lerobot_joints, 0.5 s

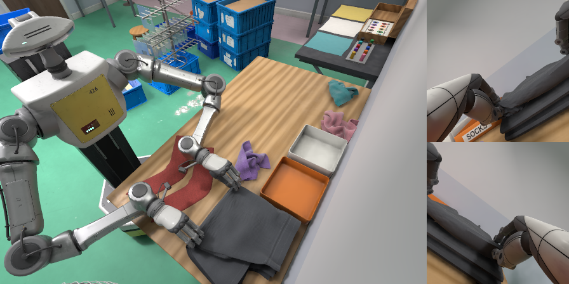R joints 52 43 -75 107 -23 -73 98, 720 -101 861, 71 0 -71, 71 0 71, 2, tips 18 48 131, 27 65 136, 6 67 137, -12 58 132. L joints 56 46 -80 109 -22 -75 103, 719 117 862, 71 1 -70, -70 -1 -71, 0, tips 18 -47 133, 21 -64 137, 7 -61 136, -11 -54 131. Torso joints 604. Base. Camera 927 -198 1601, -42 47 -78, 80 60 -7
{"right_j1.pos": 52.1, "right_j2.pos": 42.8, "right_j3.pos": -74.6, "right_j4.pos": 107.3, "right_j5.pos": -23.3, "right_j6.pos": -73.5, "right_j7.pos": 97.9, "right_grip.pos": 2, "right_thumb_x.pos": 18.3, "right_thumb_y.pos": 47.7, "right_thumb_z.pos": 131.3, "right_index_x.pos": 26.9, "right_index_y.pos": 64.8, "right_index_z.pos": 135.8, "right_middle_x.pos": 6.2, "right_middle_y.pos": 67.0, "right_middle_z.pos": 136.6, "right_ring_x.pos": -11.6, "right_ring_y.pos": 58.4, "right_ring_z.pos": 131.8, "left_j1.pos": 56.0, "left_j2.pos": 46.4, "left_j3.pos": -80.3, "left_j4.pos": 108.6, "left_j5.pos": -22.1, "left_j6.pos": -74.9, "left_j7.pos": 103.4, "left_grip.pos": 0, "left_thumb_x.pos": 18.0, "left_thumb_y.pos": -46.9, "left_thumb_z.pos": 132.9, "left_index_x.pos": 20.7, "left_index_y.pos": -63.5, "left_index_z.pos": 136.7, "left_middle_x.pos": 7.1, "left_middle_y.pos": -60.6, "left_middle_z.pos": 135.8, "left_ring_x.pos": -11.4, "left_ring_y.pos": -53.7, "left_ring_z.pos": 131.3, "t1.pos": 604.1, "forward.pos": 0.0, "left.pos": 0.0, "turn_left.pos": 0.0}

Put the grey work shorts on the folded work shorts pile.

{"right_j1.pos": 51.5, "right_j2.pos": 42.9, "right_j3.pos": -74.7, "right_j4.pos": 107.7, "right_j5.pos": -24.0, "right_j6.pos": -73.7, "right_j7.pos": 98.0, "right_grip.pos": 0, "right_thumb_x.pos": 20.3, "right_thumb_y.pos": 72.3, "right_thumb_z.pos": 118.3, "right_index_x.pos": 22.1, "right_index_y.pos": 44.2, "right_index_z.pos": 127.1, "right_middle_x.pos": 5.9, "right_middle_y.pos": 53.5, "right_middle_z.pos": 130.1, "right_ring_x.pos": -11.6, "right_ring_y.pos": 59.0, "right_ring_z.pos": 131.6, "left_j1.pos": 55.4, "left_j2.pos": 46.4, "left_j3.pos": -80.5, "left_j4.pos": 109.1, "left_j5.pos": -22.7, "left_j6.pos": -75.4, "left_j7.pos": 103.4, "left_grip.pos": 0, "left_thumb_x.pos": 21.1, "left_thumb_y.pos": -77.1, "left_thumb_z.pos": 116.7, "left_index_x.pos": 21.4, "left_index_y.pos": -38.9, "left_index_z.pos": 126.1, "left_middle_x.pos": 6.0, "left_middle_y.pos": -49.0, "left_middle_z.pos": 129.6, "left_ring_x.pos": -11.3, "left_ring_y.pos": -54.4, "left_ring_z.pos": 130.8, "t1.pos": 604.0, "forward.pos": 0.0, "left.pos": 0.1, "turn_left.pos": 0.0}
